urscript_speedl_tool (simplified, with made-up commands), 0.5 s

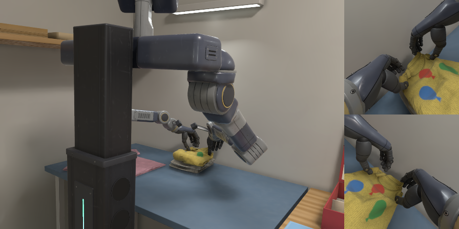R 207 400 1421, -5 94 33, 27 -30 92, 35, tips 15 22 124, 21 72 125, 4 72 125, -13 73 121, -28 74 109. L 122 399 1482, 33 94 5, -80 30 -52, 35, tips 15 -22 125, 21 -72 125, 4 -72 125, -12 -73 122, -28 -75 109. Base. Camera 484, 1 16 99, 100 -4 0

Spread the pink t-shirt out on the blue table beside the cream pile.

right: speedl(in_tool([-0.006, 0.014, 0.003, 0.00, 0.00, 0.00]), a=5)
right: rq_move(160)
right: set_thumb([0.000, 0.000, 0.000])
right: set_index([0.000, 0.000, 0.000])
right: set_middle([0.000, 0.000, 0.000])
right: set_ring([0.000, 0.000, 0.000])
right: set_little([0.000, 0.000, 0.000])
left: speedl(in_tool([-0.007, -0.013, 0.004, 0.01, 0.01, 0.00]), a=5)
left: rq_move(161)
left: set_thumb([0.000, 0.000, 0.000])
left: set_index([0.000, 0.000, 0.000])
left: set_middle([0.000, 0.000, 0.000])
left: set_ring([0.000, 0.000, 0.000])
left: set_little([0.000, 0.000, 0.000])
set_base([0.000, 0.000, 0.000])
